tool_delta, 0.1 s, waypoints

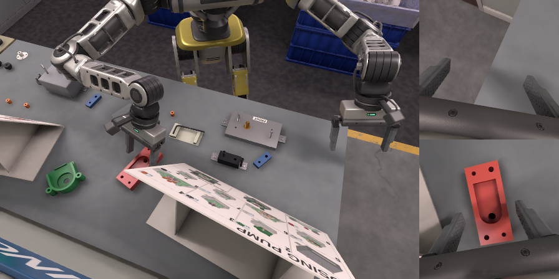R -203 621 308, -25 91 -34, -81 0 59, 76. L 372 572 310, 11 90 -41, -98 18 13, 110. Base. Camera 673, -2 86 50, 100 2 0

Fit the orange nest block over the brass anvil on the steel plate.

R500500532500500499500 B500500500
